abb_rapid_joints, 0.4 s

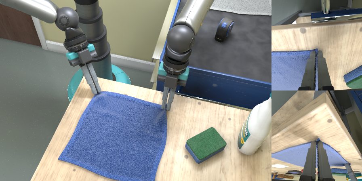R joints 83 2 -110 91 -132 47 -119, 414 193 918, 39 45 -81, -76 66 0, 3. L joints 99 77 -122 93 87 -52 17, 413 419 917, 25 -1 -97, 0 100 -1, 4. Torso joints 302. Camera 905 451 1630, -58 -15 -80, -27 96 1
T_ROB_R: MoveAbsJ [82.7,1.7,-110.0,91.3,-131.6,47.2,-118.6], vmax, fine, tool0;
T_ROB_R: g_MoveTo 3.3;
T_ROB_L: MoveAbsJ [99.4,77.3,-122.4,92.9,87.2,-52.4,16.9], vmax, fine, tool0;
T_ROB_L: g_MoveTo 3.7;
Set_torso [302.4];

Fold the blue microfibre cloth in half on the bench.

T_ROB_R: MoveAbsJ [88.4,3.4,-106.3,102.9,-129.4,55.1,-113.4], vmax, fine, tool0;
T_ROB_L: MoveAbsJ [106.0,88.2,-117.4,103.7,84.3,-64.6,16.9], vmax, fine, tool0;
T_ROB_L: g_MoveTo 3.8;
